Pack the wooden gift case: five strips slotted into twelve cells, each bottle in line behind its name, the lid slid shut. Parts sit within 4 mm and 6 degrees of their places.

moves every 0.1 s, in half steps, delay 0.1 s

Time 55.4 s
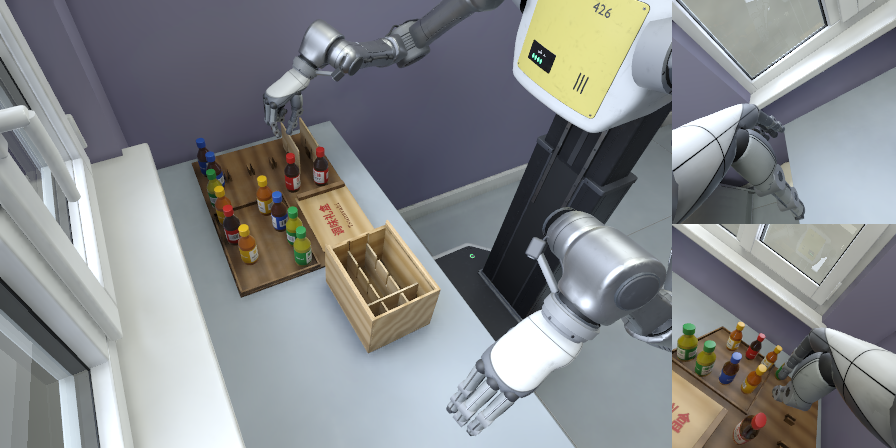C549 R468679490494599490413490452004t516536634i517565636m507547580r489544571e552662561 L553655314500600500582500558104t509510633i525388635m507387635r489387631e639661341

R523512626515516489500e548496537
R522508601510512493500e538496528
R518504575508510494500e527496522
R513502547506506494500e513496513
R507500522
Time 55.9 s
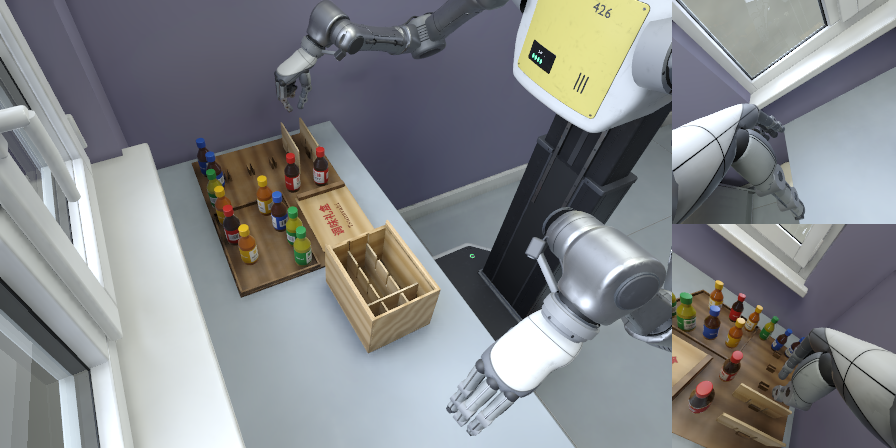C549 R473682518501600499407500462004t516536634i517565636m507547580r489544571e566662571 L553655314500600500581500558104t509510633i525388635m507387635r489387631e639661341

hold
hold
hold
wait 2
R502498498
hold
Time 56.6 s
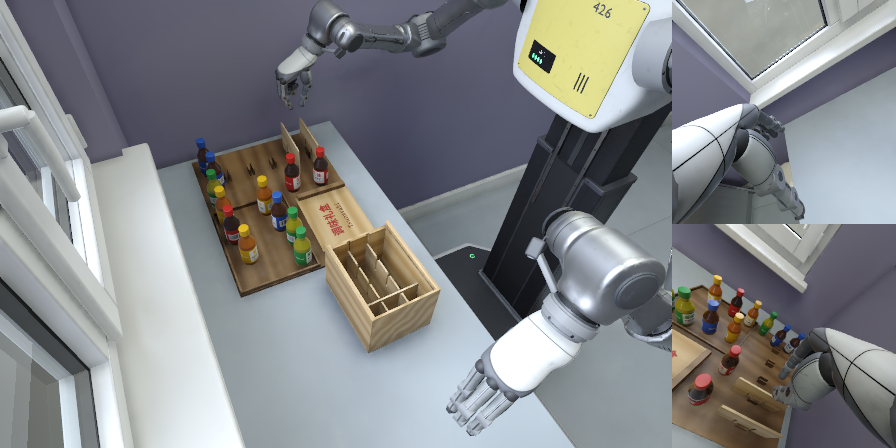C549 R474682519502600500407502463004t516536634i517565636m507547580r489544571e566661572 L553655314500600500581500558104t509510633i525388635m507387635r489387631e639661341

hold
hold
R498512502
R494530504
R486550507
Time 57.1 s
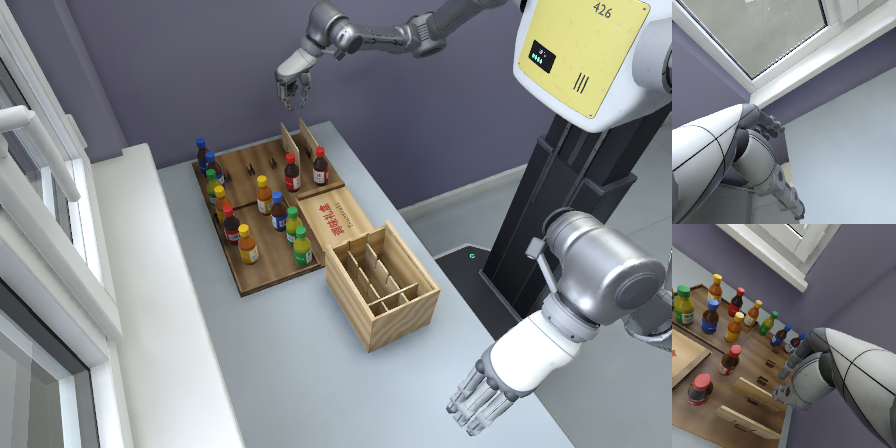C549 R473684519502600500407502463004t516536634i517565636m507547580r489544571e566661572 L553655314500600500581500558104t509510633i525388635m507387635r489387631e639661341

R480566507
R480570507500502502500
R482566507
R488550505
R492532504
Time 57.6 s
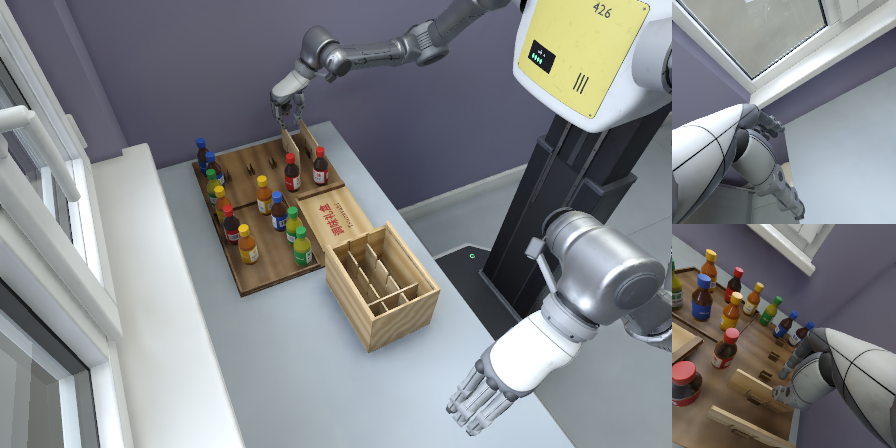C549 R468701521502600500407502463004t516536634i517565636m507547580r489544571e568665568 L553655314500600500581500558104t509510633i525388635m507387635r489387631e639661341

R496514504
hold
R502498500
hold
R502500500
R502512500
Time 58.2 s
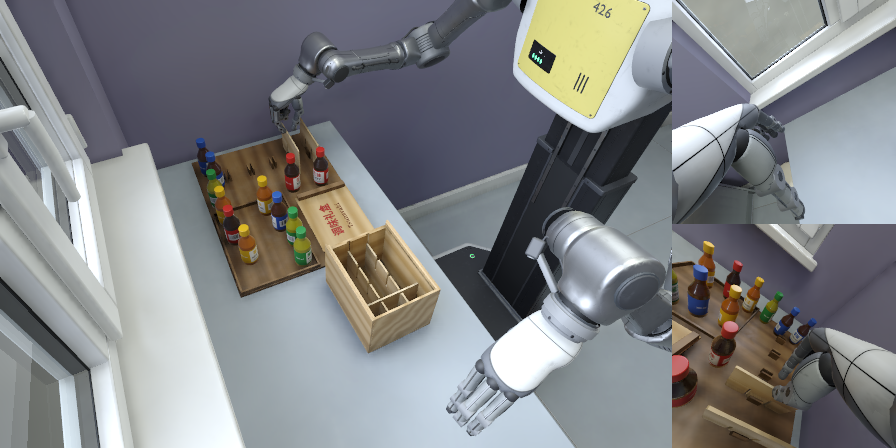C549 R467704521501600500407501463004t516536634i517565636m507547580r489544571e568666566 L553655314500600500581500558104t509510633i525388635m507387635r489387631e639661341

R502524500
R504532500
R504534500
R502532502
R502524500502498502500
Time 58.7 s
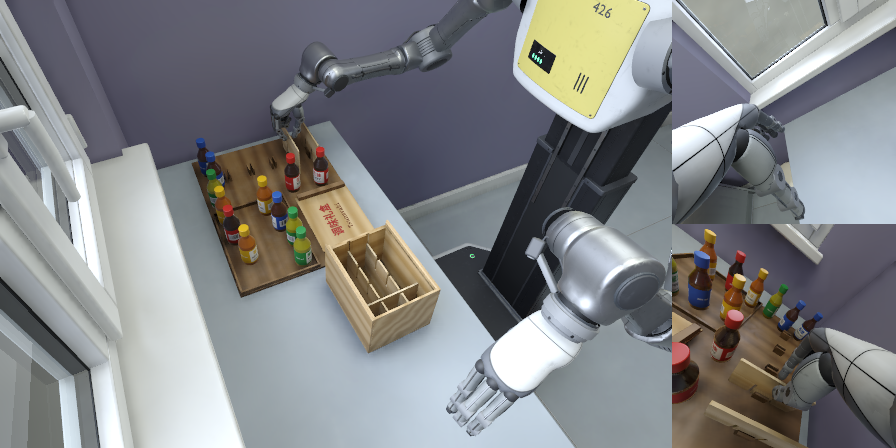C549 R467712521502600500407502463004t516536634i517565636m507547580r489544571e570668565 L553655314500600500581500558104t509510633i525388635m507387635r489387631e639661341

R502512500
R502502500500500500500
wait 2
Rt500501500i500498500
Rt501504500i501494500
hold
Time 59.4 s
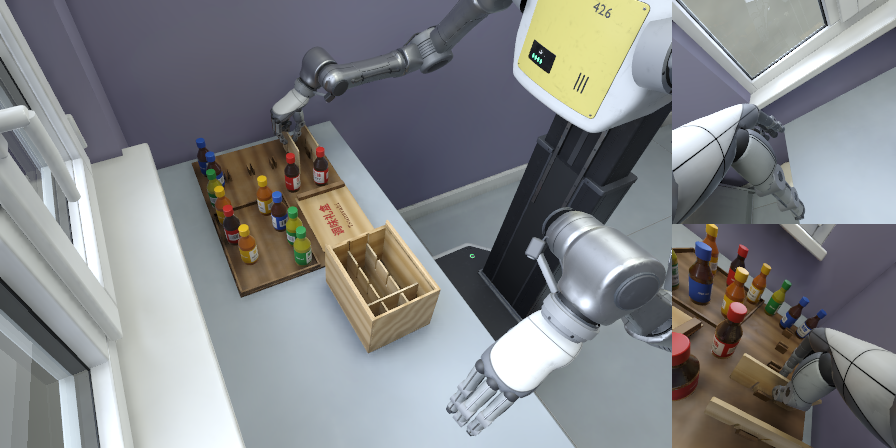C549 R467714521501600501407502463004t516536634i517565636m507547580r489544571e570668564 L553655314500600500581500558104t509510633i525388635m507387635r489387631e639661341

Rt501504500i501494500
Rt500504500i500494499
Rt500504500
Rt500504499i500494498
Rt501516493i503483493m500500497r500500498
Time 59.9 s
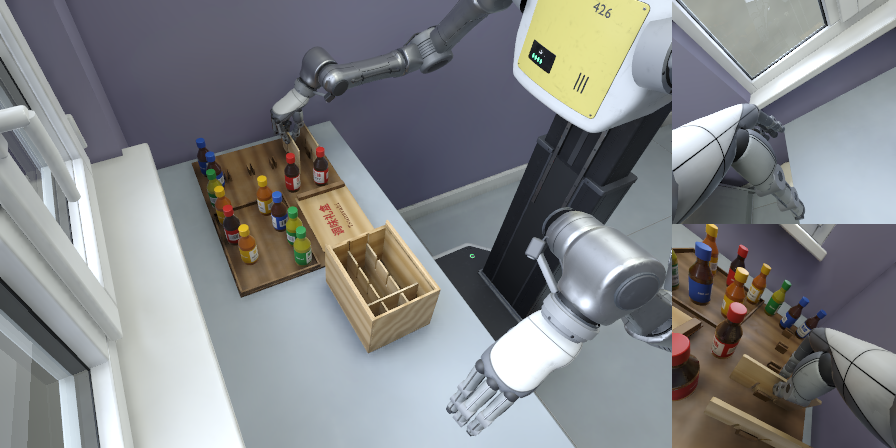C549 R467714521501600501407502463000t517540635i518558636m507547580r489544571e570668564 L553655314500600500581500558104t509510633i525388635m507387635r489387631e639661341

Rt503527487i506472486r500500497
Rt503531485i506469483m500500496r500500497
R502494500t503530486m500500497r500500497
R502478500t503530486m500500497r500500497
R502460500t503530486m500500497r500500497
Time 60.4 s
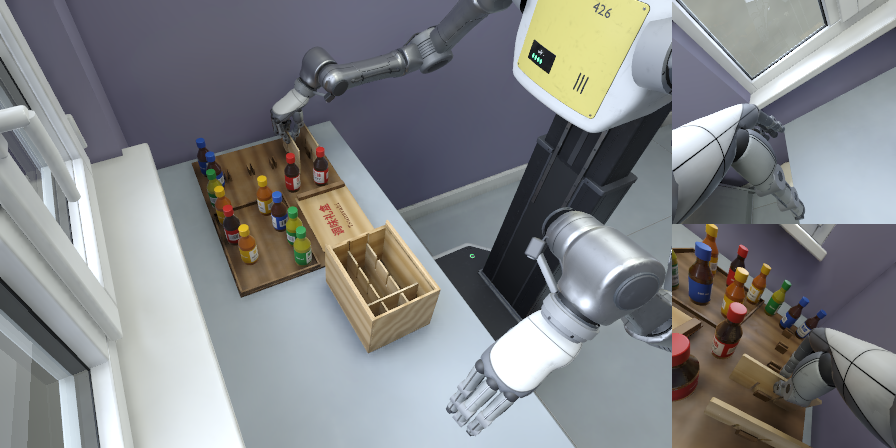C549 R467714521501600501407502463000t517542634i518556635m507547576r489544568e570668564 L553655314500600500581500558104t509510633i525388635m507387635r489387631e639661341

R502438500500498500500t503530486m500500497r500500497
R502420502500494500500t503530486m500500497r500501497
R502402502500484500500t503529486m500500497r500501497
R502392498498476500500t503529486m500500497r500501497
R507390488498470500500t503529486m500501497r500501498
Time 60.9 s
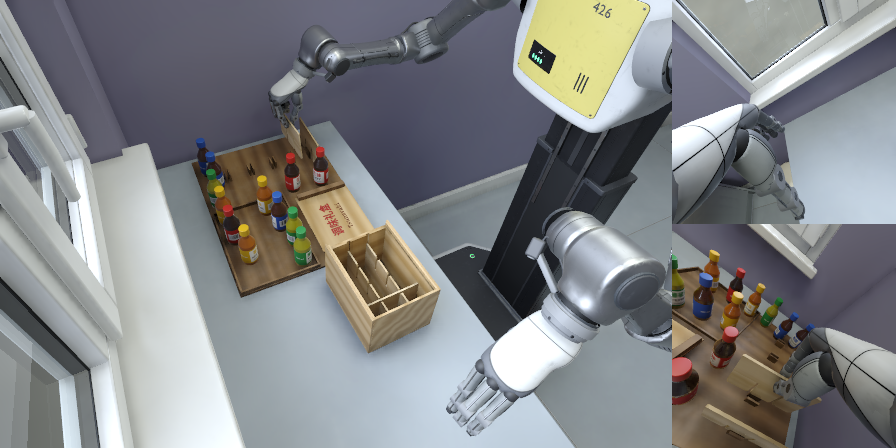C549 R467697521501600501409501458000t517543634i518556635m507547571r489545563e566663570 L553655314500600500581500558104t509510633i525388635m507387635r489387631e639661341

R516400473498466500500t503529486e458452530
R527428444498466500500t503529486m500501498r499502499
R539458416498466500500t503529486m500501499
R546482403498468500500t503529486
R548492399496470500500t503529486
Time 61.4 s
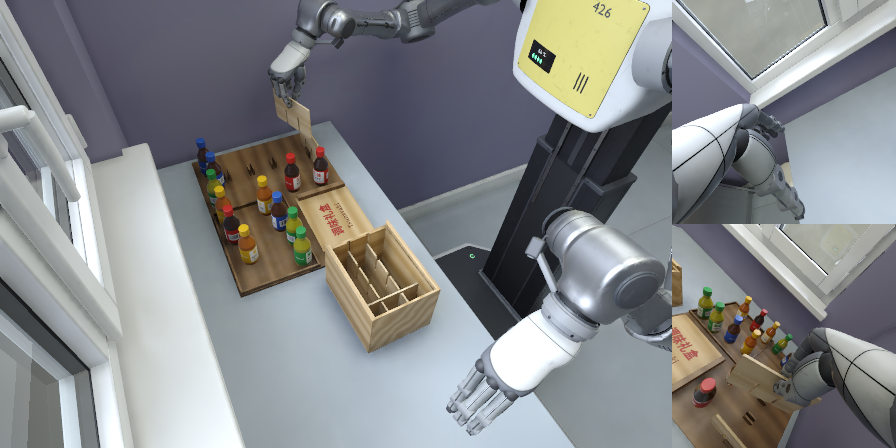C549 R472676510499600500425500434000t517543634i518556635m507548568r489547560e558653576 L553655314500600500581500558104t509510633i525388635m507387635r489387631e639661341

R550498399496470500500t503529486
R550500399498470500500t503529486e472520458
R548500399498472500500t503529486e469522452
R550500397496472500500t503529486e469520448
R548500399496472500500t503529486e467516446
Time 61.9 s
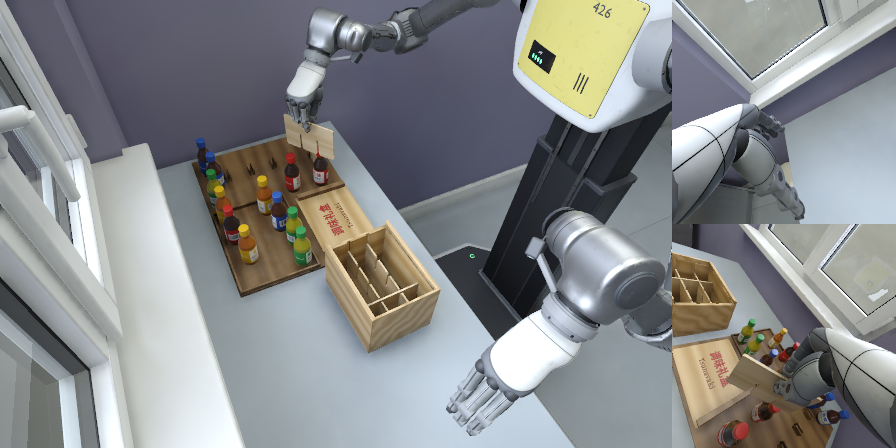C549 R484675483499600499445499416000t517543634i518556635m507549568r488547560e551657567 L553655314500600500581500558104t509510633i525388635m507387635r489387631e639661341

R548498401498472500500t503529486e465516442
R548498401498472500500t503529486e466516438
R548498401496472500500t503529486e466514434
R550500401496470500500t503529486e468512430
R548500401498472500500t503529486
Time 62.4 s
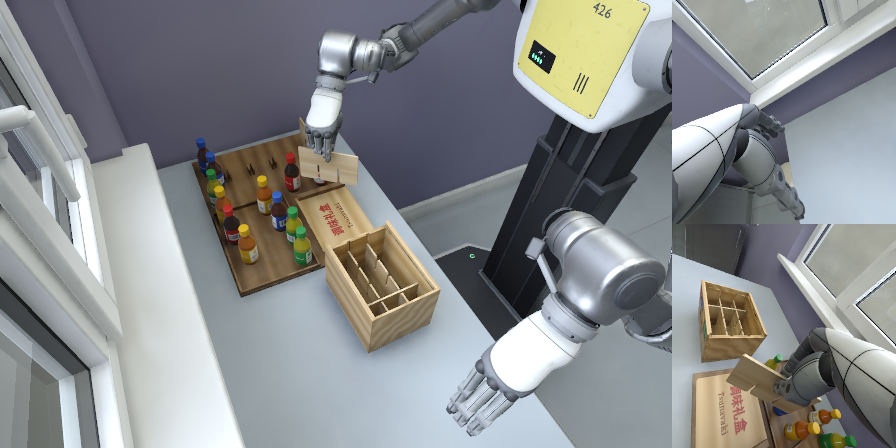C549 R497676456499600497469497405000t517543634i518556635m507549568r488547560e542661551 L553655314500600500581500558104t509510633i525388635m507387635r489387631e639661341

R548500401498472500500t503529486
R548500401496472500500t503529486
R548498401496472500500t503529486
R548498403498472502500t503529486
R545498409498474502500t503529486e483502417
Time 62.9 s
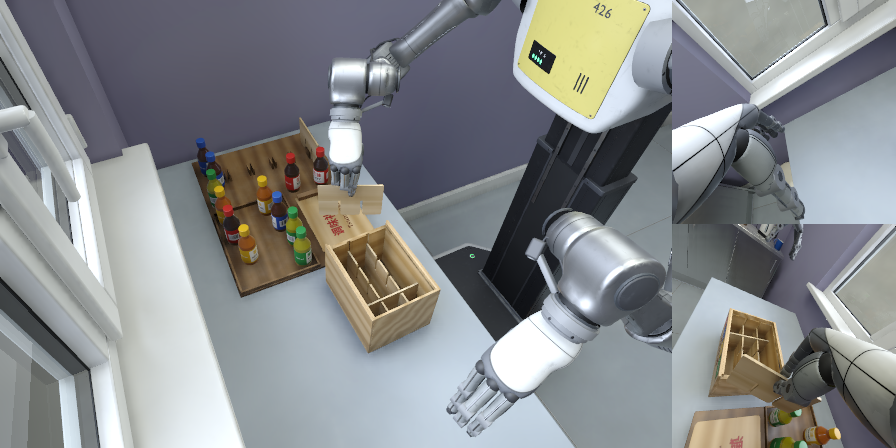C549 R509676429500600496495496400000t517543634i518556635m507549568r488547560e534663531 L553655314500600500581500558104t509510633i525388635m507387635r489387631e639661341

R541498418496476500500t503529486
R530498438496482500500t503529486
R520498459498488500500t503529486
R511498483t503529486
Rt503529486
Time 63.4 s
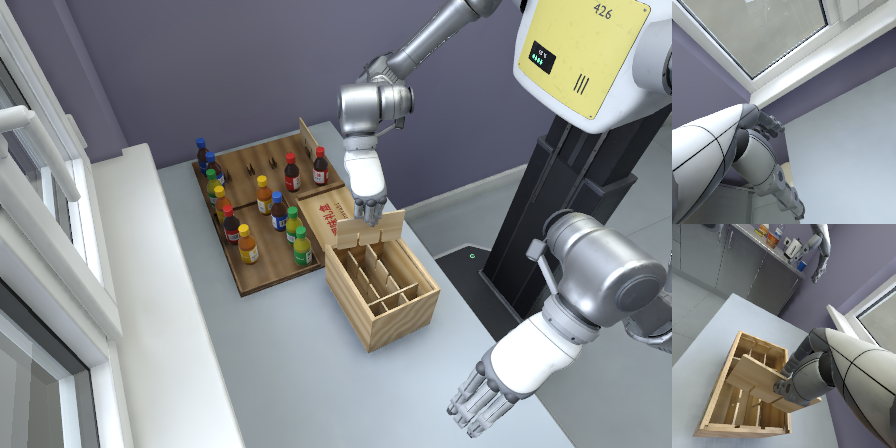C549 R518676409501600495514495401000t517543634i518556635m507549568r488547560e530662514 L553655314500600500581500558104t509510633i525388635m507387635r489387631e639661341

Rt503529486
R500498504498500500500t503529486
Rt503529486
Rt503529486
R500500504498504502500t503529486
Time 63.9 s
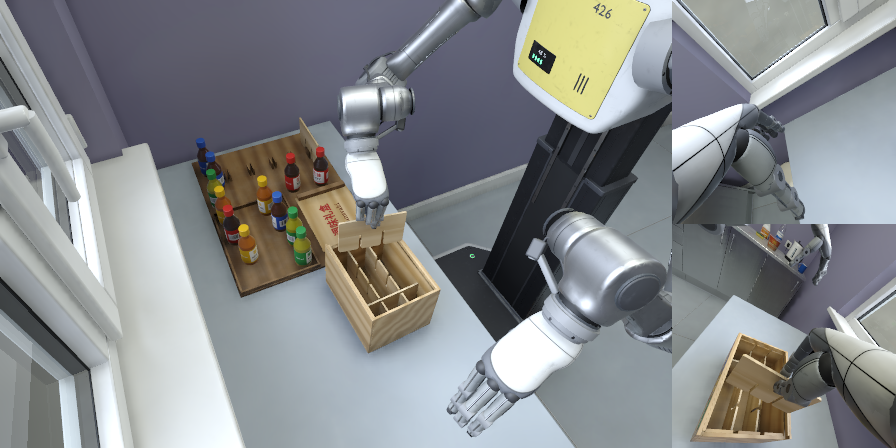C549 R519676408501600494515494401000t517543634i518556635m507549568r488547560e530662513 L553655314500600500581500558104t509510633i525388635m507387635r489387631e639661341

R500506504498506502500t503529486
R500522502498506500500t503529486
R500536502498502500500t503529486
R502540502500494500500t503529486
R500534504500486500500t503529486
